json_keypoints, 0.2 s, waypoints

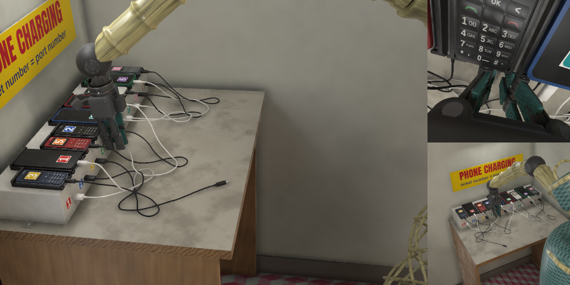R 924 -345 55, -10 2 -99, -32 -95 1, 15. Base. Camera 825 929 802, -11 -85 -52, -99 15 -4
{"arm": {"points": [935.6, -347.1, 174.5, 929.2, -328.4, 54.8, 918.1, -361.2, 55.3]}, "base": [0.0, 0.0, 0.000]}

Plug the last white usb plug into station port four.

{"arm": {"points": [935.0, -346.9, 175.0, 931.0, -321.0, 55.2, 915.1, -368.2, 55.9]}, "base": [-0.1, 0.0, 0.000]}
